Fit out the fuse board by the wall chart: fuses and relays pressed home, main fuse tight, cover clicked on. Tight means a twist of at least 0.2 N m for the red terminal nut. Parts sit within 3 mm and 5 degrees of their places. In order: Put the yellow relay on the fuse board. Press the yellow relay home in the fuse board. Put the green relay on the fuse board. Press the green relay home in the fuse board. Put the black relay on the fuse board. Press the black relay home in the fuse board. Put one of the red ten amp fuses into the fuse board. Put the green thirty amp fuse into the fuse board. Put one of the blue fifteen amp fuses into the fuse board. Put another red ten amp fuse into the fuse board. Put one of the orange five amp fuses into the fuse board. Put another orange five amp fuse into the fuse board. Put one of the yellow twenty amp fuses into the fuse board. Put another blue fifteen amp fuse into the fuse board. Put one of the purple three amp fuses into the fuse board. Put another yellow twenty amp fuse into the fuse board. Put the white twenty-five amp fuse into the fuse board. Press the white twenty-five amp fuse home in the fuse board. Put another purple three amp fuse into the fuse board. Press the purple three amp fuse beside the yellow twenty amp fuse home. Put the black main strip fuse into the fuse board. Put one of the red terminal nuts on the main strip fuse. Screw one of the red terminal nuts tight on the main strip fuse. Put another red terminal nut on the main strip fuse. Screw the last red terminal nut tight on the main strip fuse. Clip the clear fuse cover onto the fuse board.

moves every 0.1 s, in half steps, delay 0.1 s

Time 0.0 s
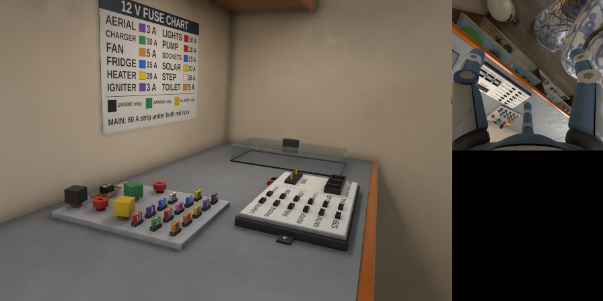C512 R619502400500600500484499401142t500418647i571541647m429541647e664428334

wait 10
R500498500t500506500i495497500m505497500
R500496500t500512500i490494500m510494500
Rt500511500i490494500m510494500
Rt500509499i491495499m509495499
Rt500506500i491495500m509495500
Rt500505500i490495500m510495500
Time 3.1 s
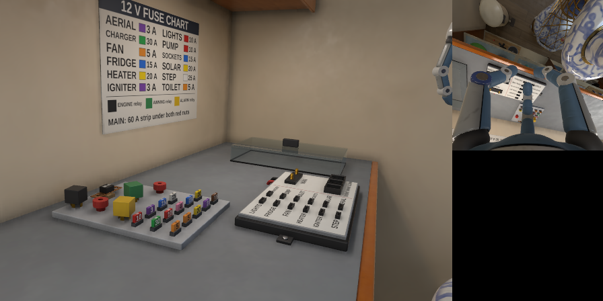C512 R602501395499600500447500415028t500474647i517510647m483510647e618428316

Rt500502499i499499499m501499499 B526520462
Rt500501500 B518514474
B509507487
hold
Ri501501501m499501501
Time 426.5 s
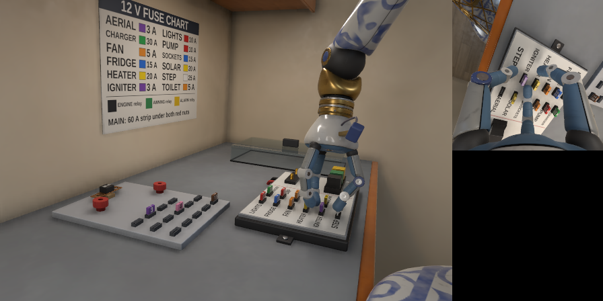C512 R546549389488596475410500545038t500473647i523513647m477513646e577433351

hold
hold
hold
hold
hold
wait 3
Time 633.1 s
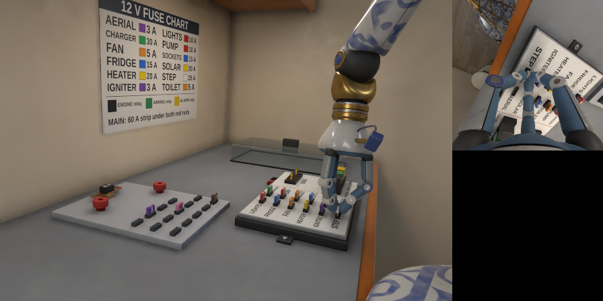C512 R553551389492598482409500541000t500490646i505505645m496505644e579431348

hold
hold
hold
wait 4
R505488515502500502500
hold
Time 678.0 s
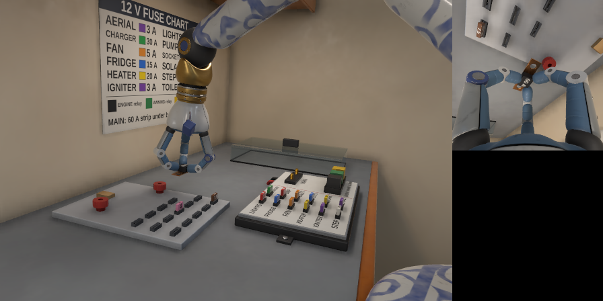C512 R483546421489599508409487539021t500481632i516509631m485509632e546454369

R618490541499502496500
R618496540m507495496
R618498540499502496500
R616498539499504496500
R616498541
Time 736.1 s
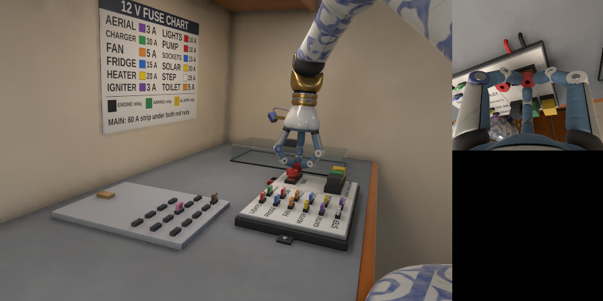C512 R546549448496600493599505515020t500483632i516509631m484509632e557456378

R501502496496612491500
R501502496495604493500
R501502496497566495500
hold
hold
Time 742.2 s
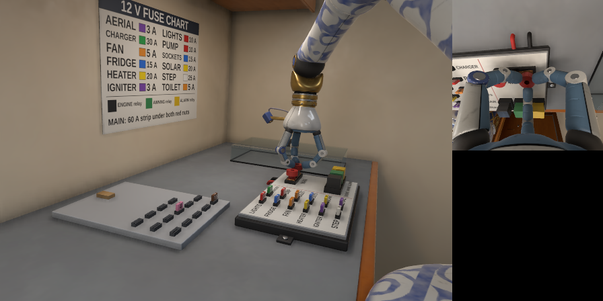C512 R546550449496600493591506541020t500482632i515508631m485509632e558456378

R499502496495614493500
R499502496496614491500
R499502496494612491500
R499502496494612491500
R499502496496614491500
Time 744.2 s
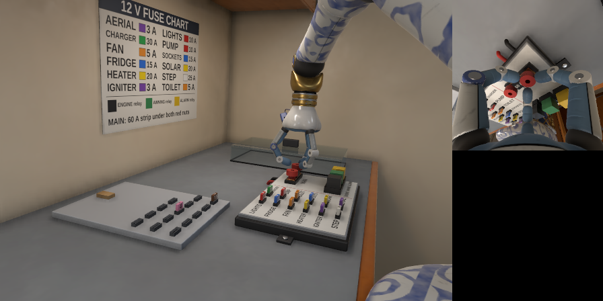C512 R546549448497600492600503491029t500477631i519511632m481511632e554457378

R500500500504388509500t500500501i501501501m499501501
R500500500502388509500
R500500500502388509500t500499501
R500498500504388509500
R500498500504388509500
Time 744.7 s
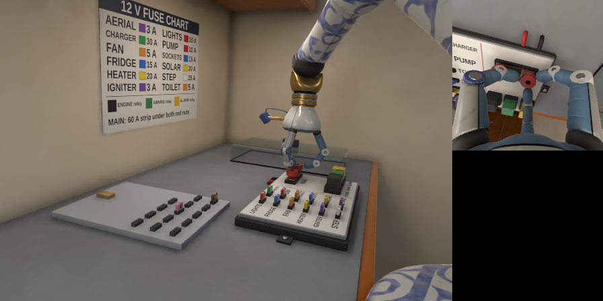C512 R546549448496600492557508582031t500476632i520512633m480512633e561455379

R500500500502388509500
R500500500502388509500
R502500500502388509500
R500500500504390509500
R500500500504390509500
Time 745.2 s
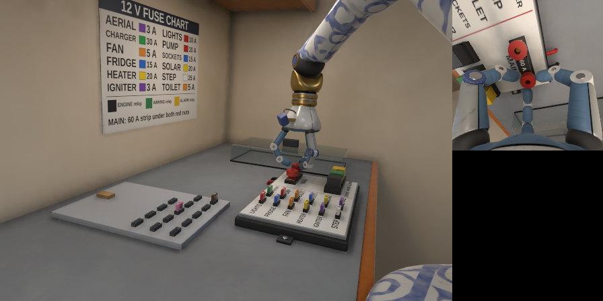C512 R546549448496600492457506590031t500476633i520512633m480512633e568454381

R500500500505388507500
R500500500503388507500
R498500500502388509500
R500500500502388509500
R500500500504388509500
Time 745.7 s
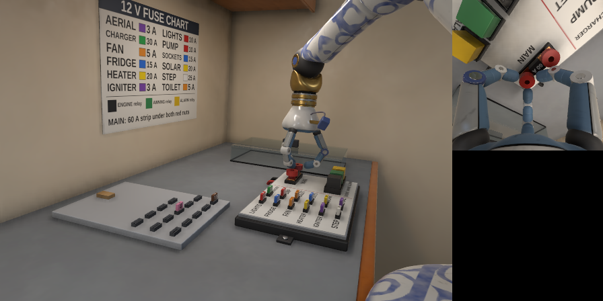C512 R546549448496600492400497509031t500476633i520512633m480512633e574454383

R500502500504388509500
R500502500502388509500
R500502500503388507500t500503500i498498500m502498500
R500500500504388509500t500506500i496497500m504497500
R500500498504396509500m504497500
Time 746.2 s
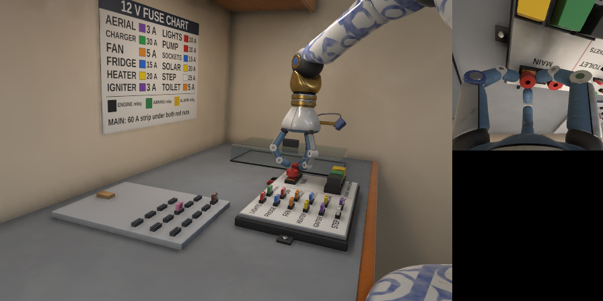C512 R546550448497600492443492418029t500477633i520511633m481511633e581456385

R502500500503434505500t500504500i496498500m505497500
R498500500500480502500t500499499i499500499m501500499
R498500500498540498500t500504496i493496495m508496494
R500500500497590493500t500510493i486492489m515493489
R500498498498610491500t500512492i483491487m517491487
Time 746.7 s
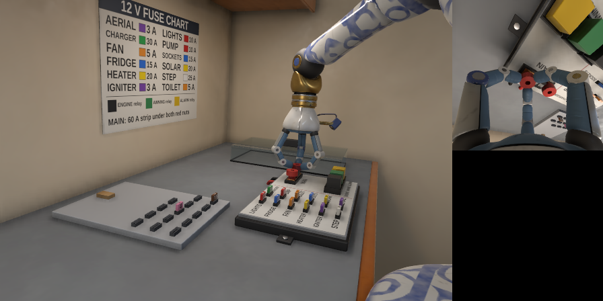C512 R546550448496600492459491409022t500481632i517509632m484509632e584457386

R500498498496614491500t500513492i482490487m517490487
R500498498496614491500i482491487
R500498500496614491500
R500498498498614491500
R500498498498614491500
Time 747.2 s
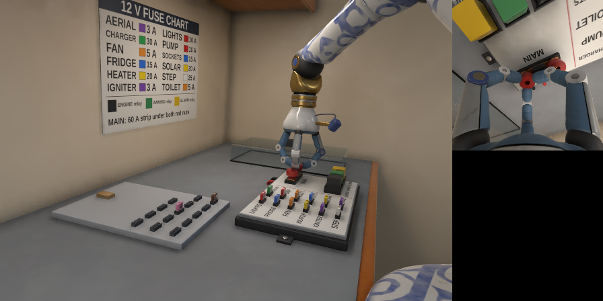C512 R546550448497600492400496492020t500481632i516508632m484508631e577455384

R500498498496614491500
R500498498495612493500
R500500498495612493500
R500500498496614491500
R501500496494614491500
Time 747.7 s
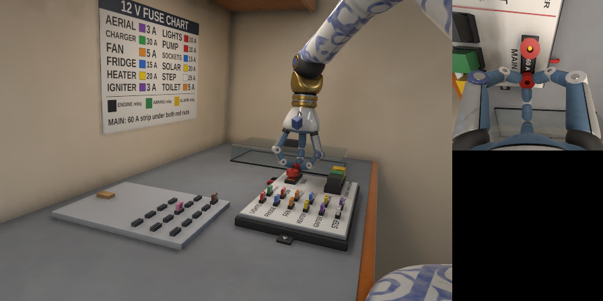C512 R546550448496600493444504583020t500481632i515509631m484508631e570454382

R501500496494614491500
R500500498496612491500
R500500498496612491500
R500500498495614493500t500513491i485489488m519492487
R500500498496614491500
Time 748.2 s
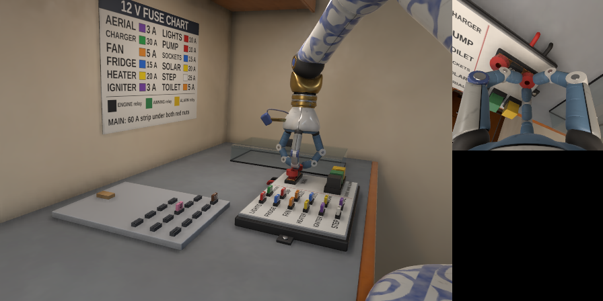C512 R546550448496600492545508589020t500482632i515510631m483507632e563455380

R501500496496614491500
R499500496496612491500
R498500498496612491500
R498500498496614491500
R500500498496614491500
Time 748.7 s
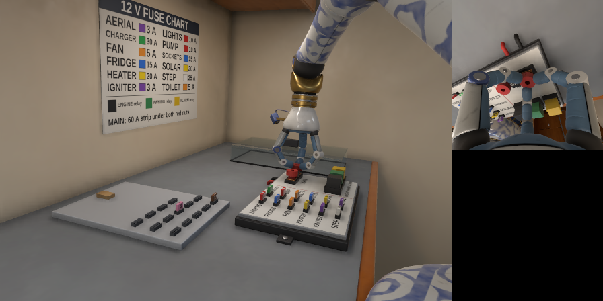C512 R546550448497600493600504504020t500482632i516510631m484508632e556457378

R500500498496612491500
R500500498496614491500
R500502498496614491500
R500502498496612491500
R500500498498604491500t500512491i484488487m518491486
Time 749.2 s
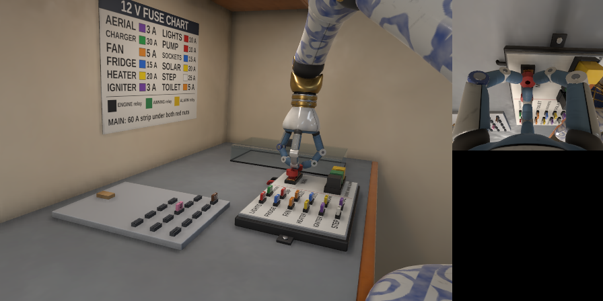C512 R546550448497600492553495415020t500482632i516509632m485509632e549460377

R500500498497566495500
R500500498498526498500
hold
Rt500509494i487491490m513494490
Rt500507496i491494494m509496494
Rt500502499i497498498m503498498
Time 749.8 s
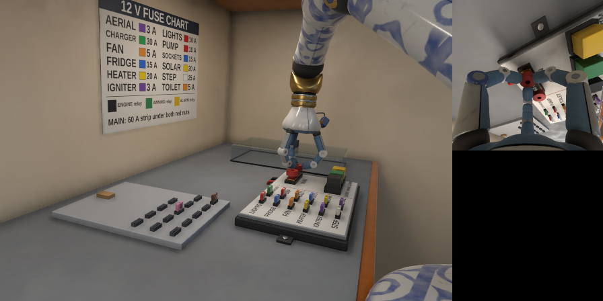C512 R546550448497600493515493401020t500481631i517508632m485509632e545462376

R500500498500494502500t500499500i501500500m499500500
R500498498501454504500t500499500i501501500
R502496500503412507500t500498500i502501500m499501500
R502498500503392507500t500498500i502501500m498502500
R500498500502388509500t500497500i503502500m497503500
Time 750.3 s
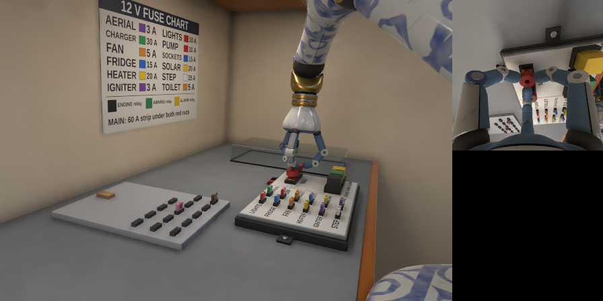C512 R546550448496600492555496417025t500479632i518510632m483509633e548460376

R500498500504386509500i502501500
R502500500504386509500i501501500m497502500
R500500500502386509500
R500500502502388509500i500501500
R500498500504388509500
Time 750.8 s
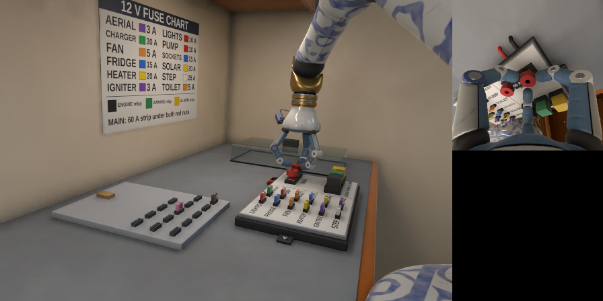C512 R546550448497600492600504507031t500476632i520511632m480512633e555457378

R500498498504388509500
R500500500502386509500
R500500502502386509500
R500500500502388509500
R500500498502388509500
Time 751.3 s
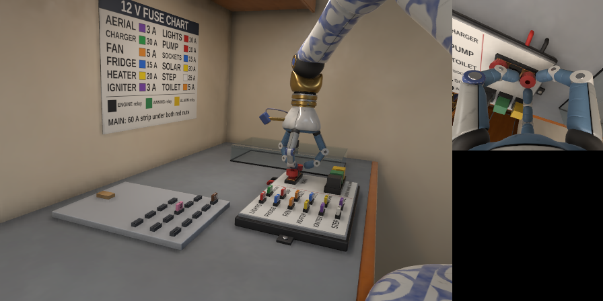C512 R546550448497600492542508590032t500476632i520512633m479512633e562455380

R500500500504386509500
R500500500504386509500
R500500500502388509500
R500500500502388509500
R500500500502386509500
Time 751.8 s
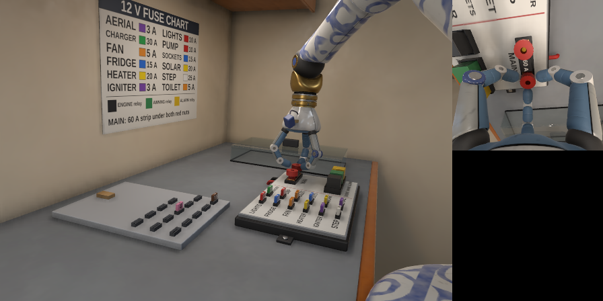C512 R546550448497600492442504582032t500476632i520512633m479512633e569454381

R500498500504386509500
R500500500504388509500
R500500500502388509500
R500500500502388509500
R500502500504386509500
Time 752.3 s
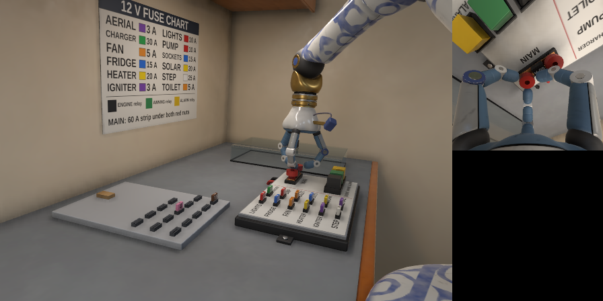C512 R546550448496600492401496490032t500476632i520512633m479512633e576455383

R500502498504386509500
R500502500505388507500t500503500i498499500m502498500
R500500500505388507500t500505500i496498500m504497500
R500500500502394509500
R500500500501432506500t500504501i496497500m504498500
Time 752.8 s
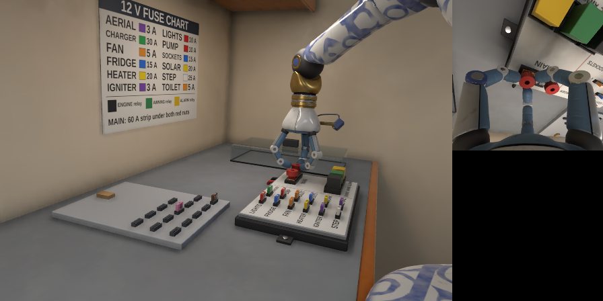C512 R546550448497600492460492409026t500479632i518511633m482510633e582456386

R498500500502480502500t500498500i496497500m505498500
R498500498499540496500t500499500i499499500m501500500
R500500498497590493500t500505497i492496495m507496495
R500500500498610491500t500512493i485493489m513492489
R500500500498614491500t500515491i481491485m518489485
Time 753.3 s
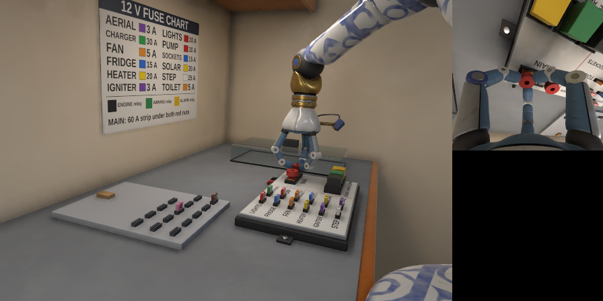C512 R546550448496600492440492420021t500480632i516508632m484509632e582456386

R500498500495614493500i483491486m517489486
R500498500495614493500
R502498500496614491500i484491487
R502500500496614491500
R502500500496612491500
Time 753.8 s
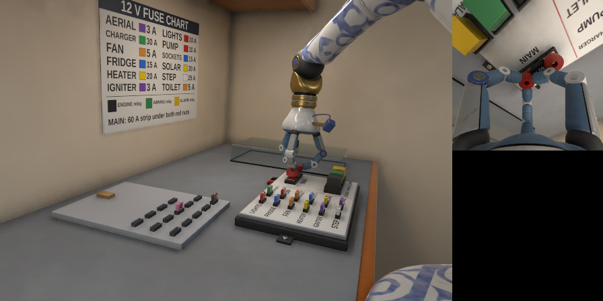C512 R546550448496600492401497513020t500481633i514509632m484508632e575455383

R502500498496612491500
R502500498496614491500
R502500498496614491500
R502500498496614491500
R503500497495614493500
